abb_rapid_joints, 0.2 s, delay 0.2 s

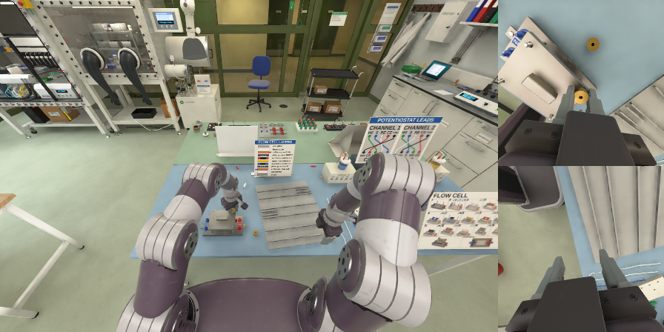R joints 25 12 38 111 0 19 -115, 335 -316 174, 1 0 -100, 100 0 1, 64. L joints -14 45 30 72 0 32 51, 498 77 93, 0 0 -100, 60 -80 0, 25. Torso joints 838. Base. Camera 25 -2 868, 72 -1 -69, -1 -100 0
T_ROB_R: MoveAbsJ [24.9,11.9,38.2,110.5,0.3,18.9,-115.2], vmax, fine, tool0;
T_ROB_R: g_MoveTo 64.3;
T_ROB_L: MoveAbsJ [-14.2,45.5,30.4,71.9,0.0,32.0,51.4], vmax, fine, tool0;
T_ROB_L: g_MoveTo 24.8;
Set_torso [837.8];
Set_base [0.0,0.0,0.0];

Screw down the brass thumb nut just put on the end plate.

T_ROB_L: MoveAbsJ [-14.1,45.6,30.3,71.7,0.3,32.1,1.7], vmax, fine, tool0;
T_ROB_L: g_MoveTo 18.9;
Set_base [0.0,-0.1,0.0];
